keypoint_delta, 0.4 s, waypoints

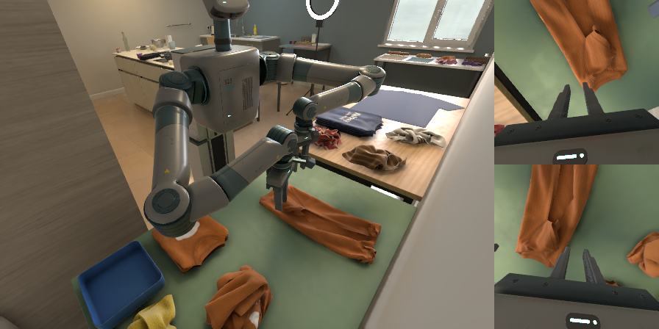R 97 568 574, 5 100 6, -47 7 -88, 32. L 198 570 786, 0 100 0, -90 0 -44, 32. Base. Camera 699, -2 57 82, 100 4 0

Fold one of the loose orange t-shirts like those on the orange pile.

R478515551463503502517499489 L484515512496501526507501475 B500500500
